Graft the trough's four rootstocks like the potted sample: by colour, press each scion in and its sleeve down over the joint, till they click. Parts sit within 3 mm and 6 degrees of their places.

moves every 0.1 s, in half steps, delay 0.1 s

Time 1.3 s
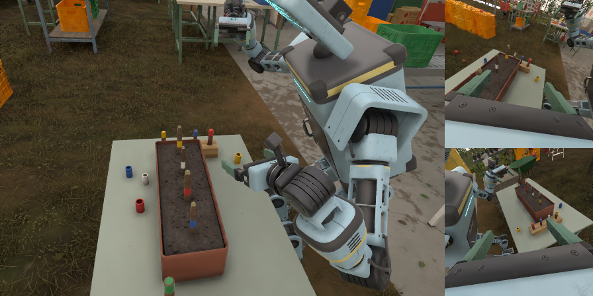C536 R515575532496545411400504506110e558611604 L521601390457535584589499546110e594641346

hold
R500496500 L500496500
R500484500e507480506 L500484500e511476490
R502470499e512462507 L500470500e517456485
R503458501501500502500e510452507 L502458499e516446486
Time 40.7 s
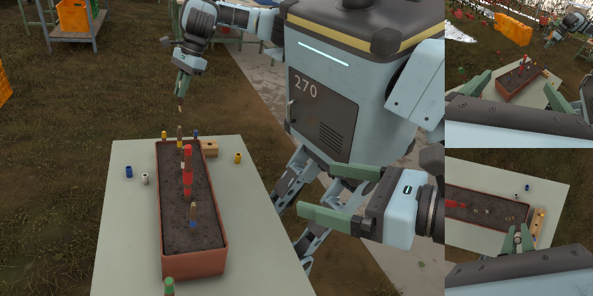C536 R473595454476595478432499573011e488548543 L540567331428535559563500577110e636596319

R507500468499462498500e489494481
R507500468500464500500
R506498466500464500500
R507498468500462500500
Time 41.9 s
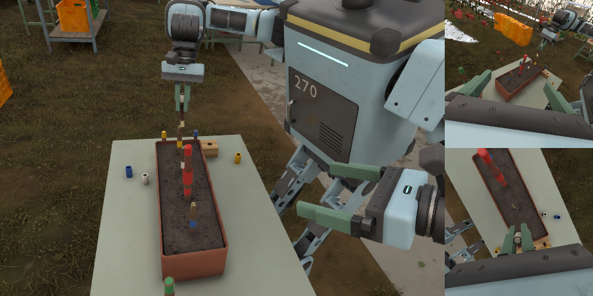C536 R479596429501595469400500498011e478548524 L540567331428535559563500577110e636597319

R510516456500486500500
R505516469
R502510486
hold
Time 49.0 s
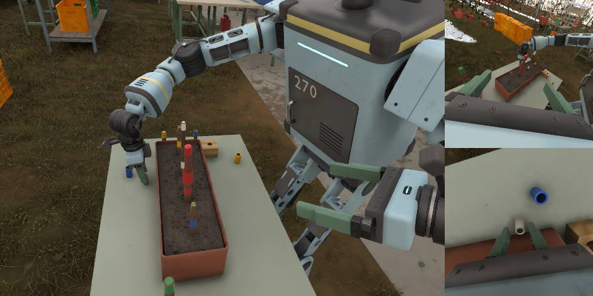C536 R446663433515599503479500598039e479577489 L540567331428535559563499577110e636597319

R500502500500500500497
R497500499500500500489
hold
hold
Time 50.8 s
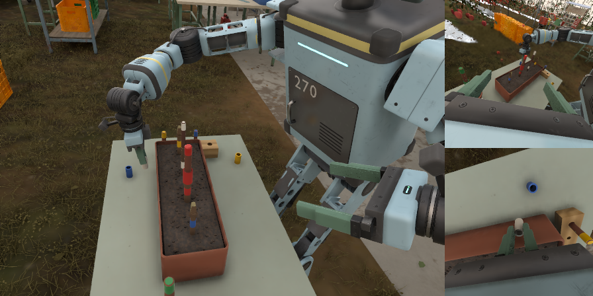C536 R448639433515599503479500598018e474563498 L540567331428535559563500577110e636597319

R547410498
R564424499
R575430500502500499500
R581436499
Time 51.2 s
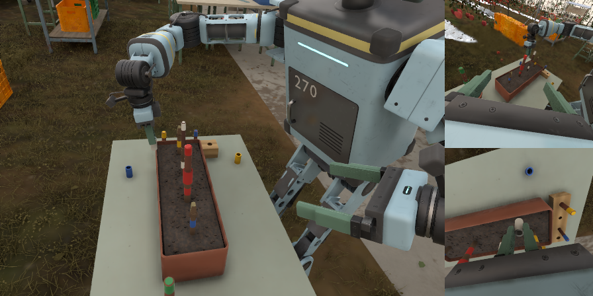C536 R459620432515599503478500598018e474555505 L540567331428535560563499577110e636597319

R584440500
R587442501
R586444499
R587442497e499468498
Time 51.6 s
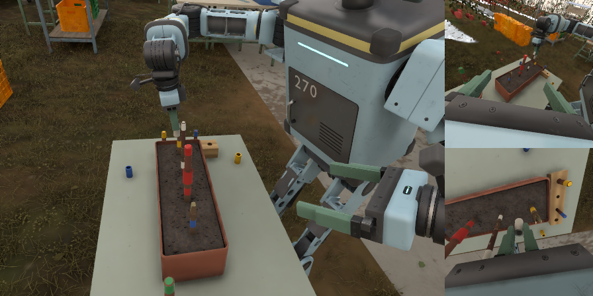C536 R478606433515599503479500598018e474550508 L540567331428535560563499577110e636597319

R584440491
R581436484
R566432471
R545432459
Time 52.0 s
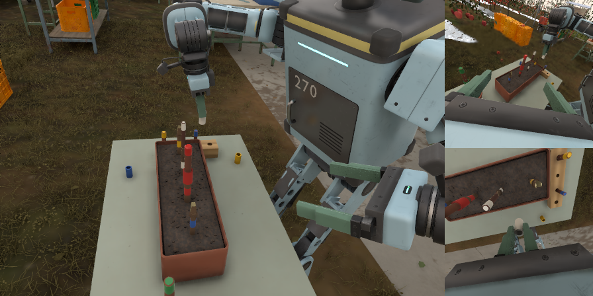C536 R496593430515599503479500598018e474542503 L540567331428535559563500577110e636597319

R511444448
R481462445
R472484460
R474504483
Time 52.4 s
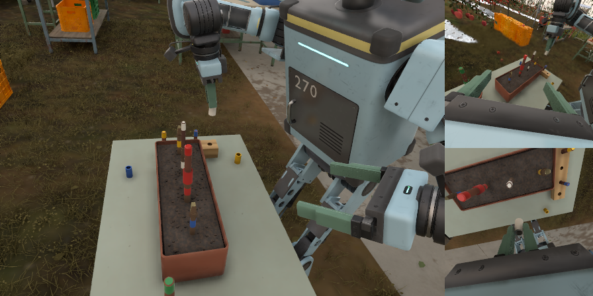C536 R497582420516599504479500598018e474538493 L540567331428535559563500577110e636597319

R485508496
hold
R500500500
hold
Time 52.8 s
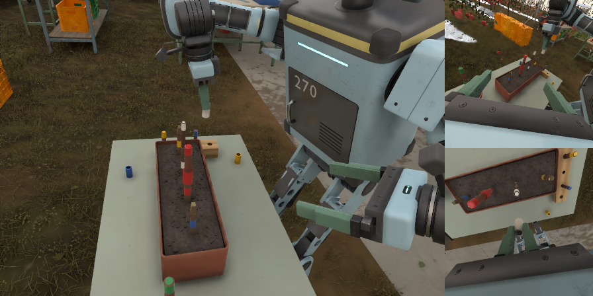C536 R495583418516599503479500598018e474538493 L540567331428535559563500577110e636597319

R498500501
R491500500
R479502499
R463504497
R448506498
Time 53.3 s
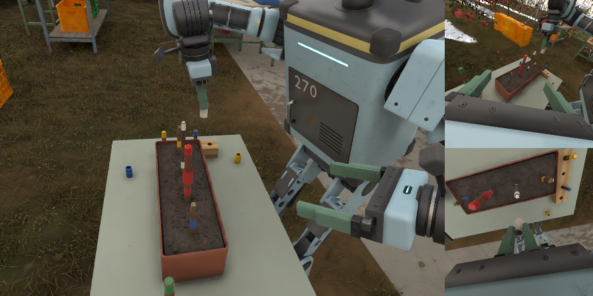C536 R491583418516599503479500598018e474539493 L540567331428535559563500577110e636597319

R445508500
R451510499
R471514498
R488516499
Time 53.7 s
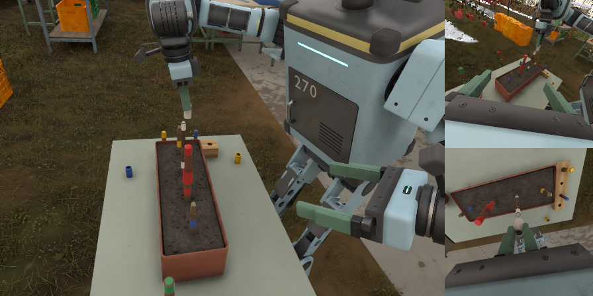C536 R480585418516599504479500598018e473540493 L540567331428535559563500577110e636597319

R497510499
hold
hold
R500512500
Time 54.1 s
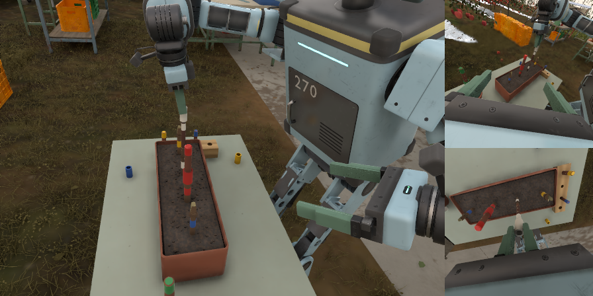C536 R480587418515599503479500598018e473541493 L540567331428535559563500577110e636597319

R500528500
R500546500
R500562500
R502570499e499526503
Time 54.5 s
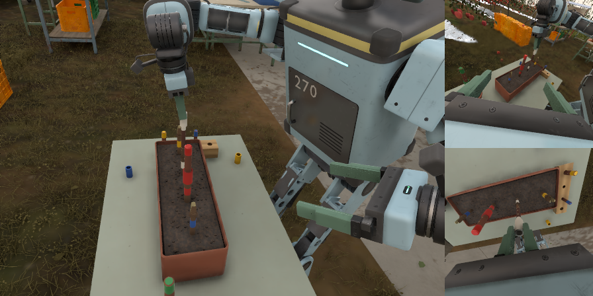C536 R480594418515599504479500598018e473546493 L540567331428535559563500577110e636597319

R500570500
R500570500
R500568500
R500552500
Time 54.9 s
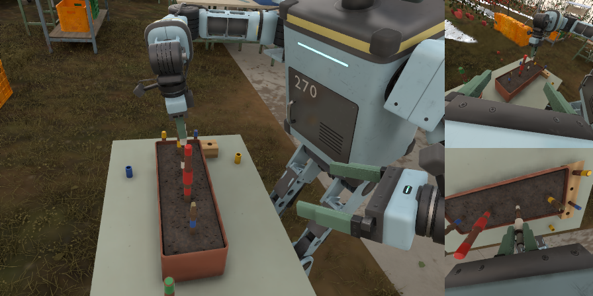C536 R480610418516599504479500598018e473552493 L540567331428535559563500577110e636597319

R502534499
R502516499
hold
hold
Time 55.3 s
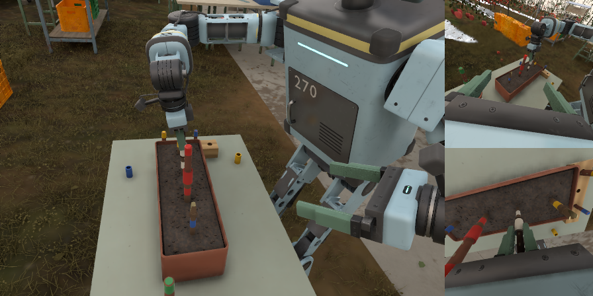C536 R480616418515599504479500598018e473555493 L540567331428535559563500577110e636597319

hold
R500504500
R498506501
hold
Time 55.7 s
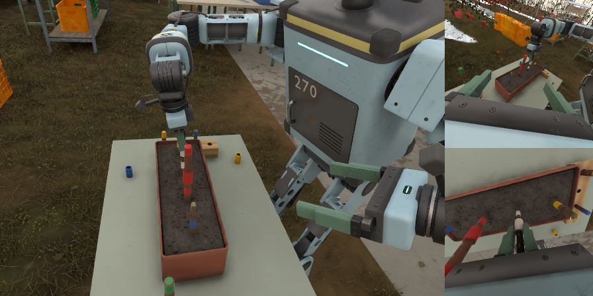C536 R480617418515599503478500598018e473555493 L540567331428535559563500577110e636597319

hold
R500500500
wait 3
R500500500500500500518
hold
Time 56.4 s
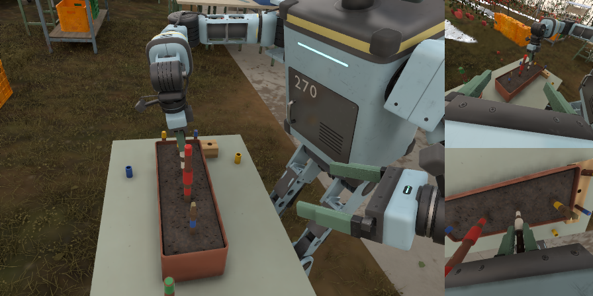C536 R480617418515599503479500598018e473555493 L540567331428535559563500577110e636597319

hold
hold
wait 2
R505492502
R510486502
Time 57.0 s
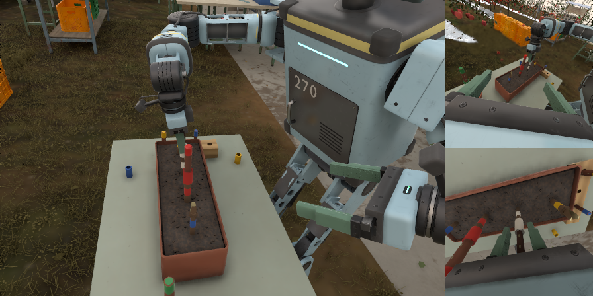C536 R480617418515599503479500598036e473555493 L540567331428535559563500577110e636597319

R512482503
R512484503
R509490500
hold
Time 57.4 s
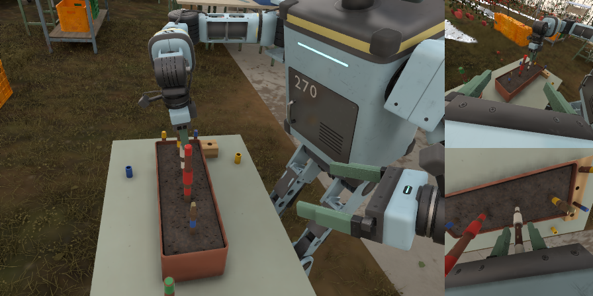C536 R482614419515599503479500598036e473554494 L540567331428535559563500577110e636597319

hold
R500500500500500500479
hold
hold
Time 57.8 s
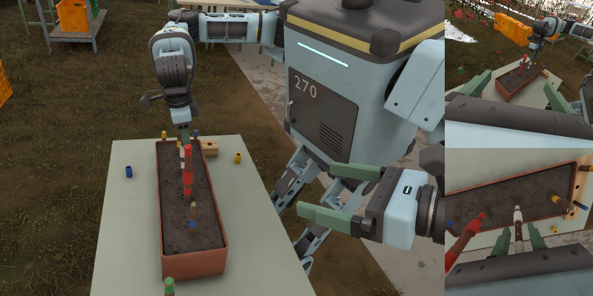C536 R483613418515599503479500598024e473554494 L540567331428535559563500577110e636597319

hold
hold
R500506500
R500512500
R500516500
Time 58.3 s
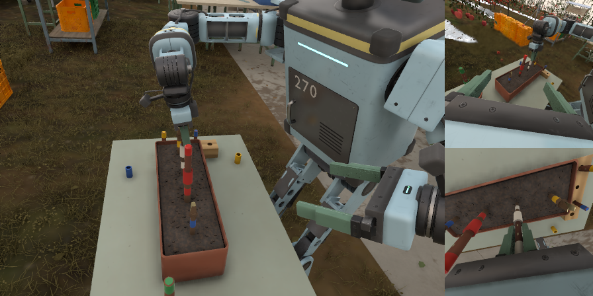C536 R483614418515599503479500598015e473554494 L540567331428535559563500577110e636597319

R500520500
R500526500
R500532500
R501538502
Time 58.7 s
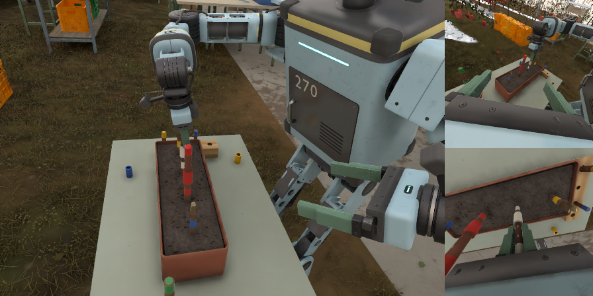C536 R483615418515599503479500598015e473554494 L540567332428535559563500577110e636597319

R500540500
R500542500
hold
hold
R500530500
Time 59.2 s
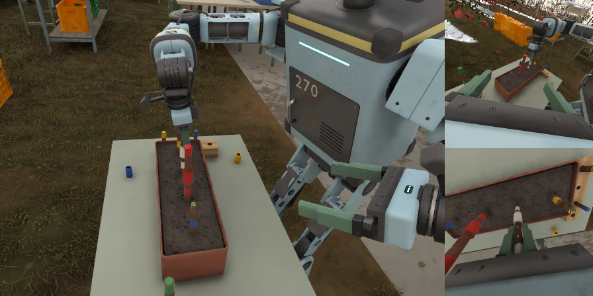C536 R483615418514599503479500598015e473554494 L540567332428535559563500577110e636597319

R500520500
R500508500
R500500500499500498517
R500498500
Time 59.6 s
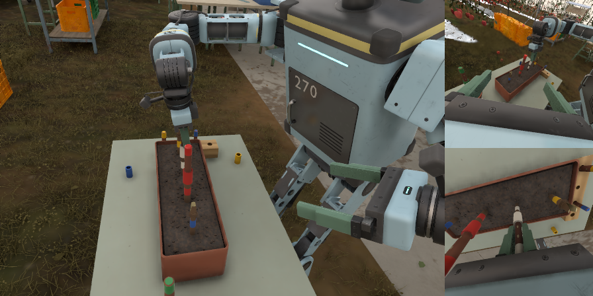C536 R483615418515599504479500598017e473554494 L540567331428535559563499577110e636597319

R500498500
hold
hold
hold
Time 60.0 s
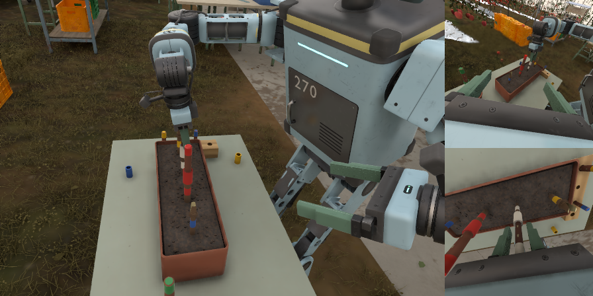C536 R483614418516599503479500598032e473554494 L540567331428535559563500577110e636597319

hold
hold
R512498503
R528494507
R548490522499496503500
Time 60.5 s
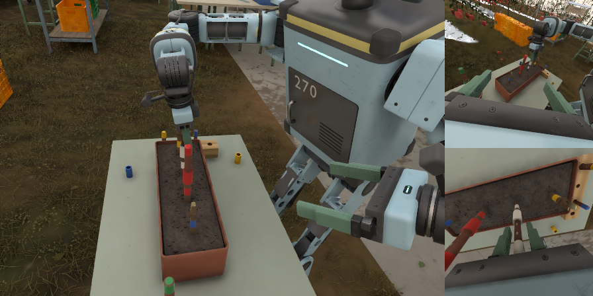C536 R485613419516599503479500598032e473554495 L540567331428535559563500577110e636597319

R560488538497492504500
R545494554495482504500e502490552
R523504567492472506503e506492570
R507510567490466507500
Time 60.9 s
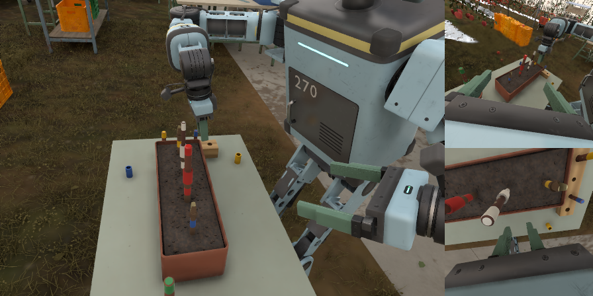C536 R495612430511599501466503594035e474552506 L540567331427535559563500577110e636596319

R500510562488464508500
R495510555488466508500
R493510550488466508500
R492510548490466507500
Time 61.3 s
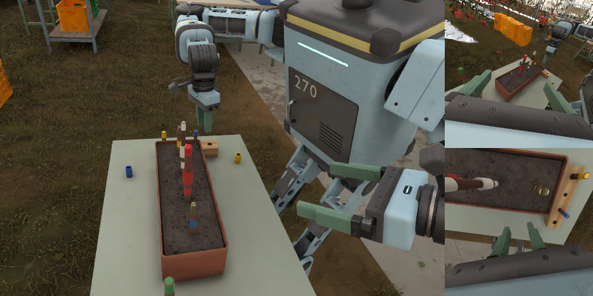C536 R494614443506600494442508581035e478553522 L540567331428535559563500577110e636597319

R491510546490466507500
R490512544488466508500
R490510544489466510500
R490510544489466510500
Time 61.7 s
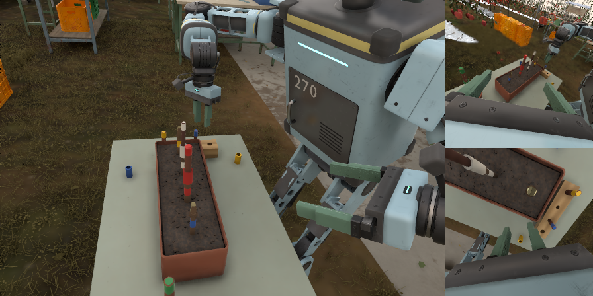C536 R492616453502599486422510562035e485554537 L540567331428535559563500577110e636597319

R489510543488466508503
R489512543488466508500
R488512545488466508500
R490514544488466508500
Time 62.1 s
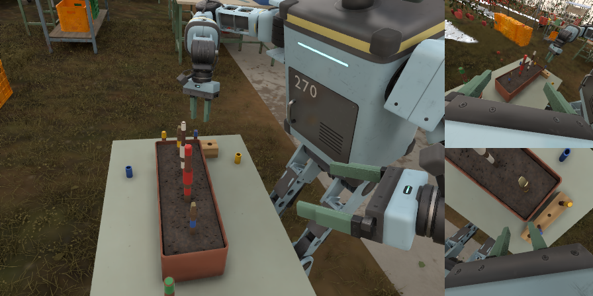C536 R489619463500597478408509539038e495553551 L540567331428535559563500577110e636597319

R490516544489466510500
R490520549489466510500
R491522551488464508500
R492528553490466507500
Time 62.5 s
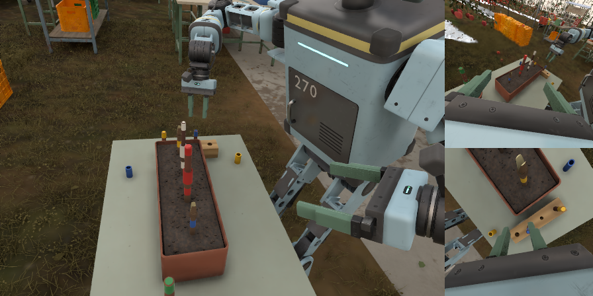C536 R487623473501595469401505513038e507552562 L540567331428535559563500577110e636597319

R490536553490468507503
R491550546490472507500
R493560532494480505500
R496552515
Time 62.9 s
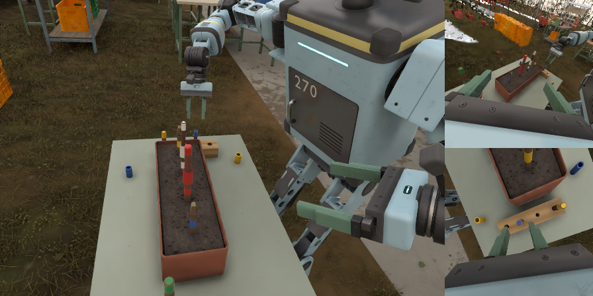C536 R485633483503593464400500492041e514551567 L540567331428535559563500577110e636597319

R498538501
R501518497
R502506499500500500500
hold
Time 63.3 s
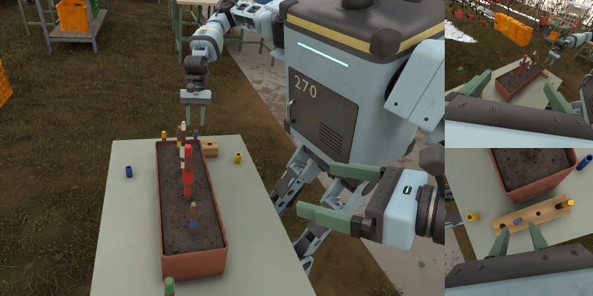C536 R485639483503593464400500491041e512552566 L540567331428535559563500577110e636597319

hold
R500510496500500500497
R501520493
R503534488
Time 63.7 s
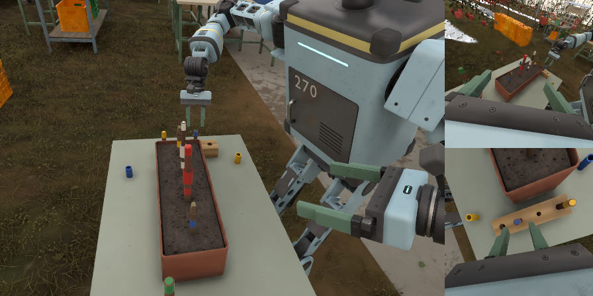C536 R485641482503593463400500491038e511553565 L540567331428535559563500577110e636597319

R503544483500500500494
R502550481
R500546482e468514475
R500536487e475510479
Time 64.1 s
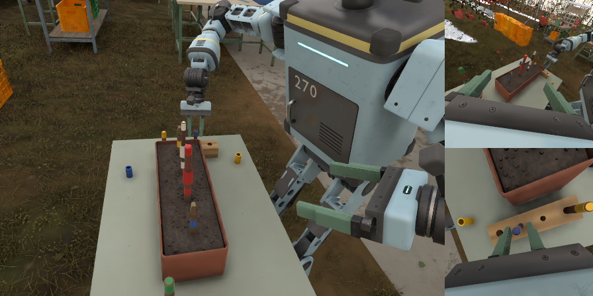C536 R486651478504593463400501491032e504557560 L540567331428535559563500577110e636597319

R500524491
R503514496
hold
hold
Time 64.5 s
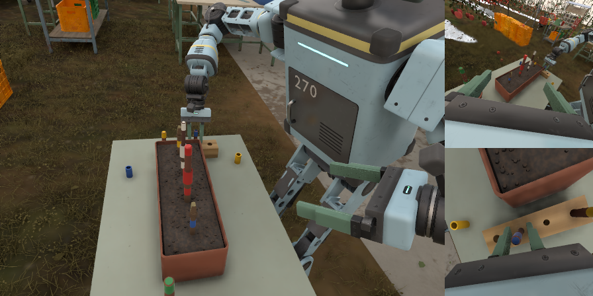C536 R486655477503593463400500491032e502559558 L540567331428535559563500577110e636597319

R500500500500500500490
hold
hold
hold
R500500500500500500478
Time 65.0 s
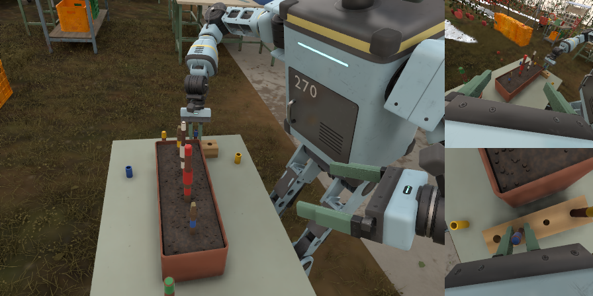C536 R486655477503593463400500491022e502559558 L540567331428535559563500577110e636597319

hold
R500500500
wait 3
R500488500
R500472500
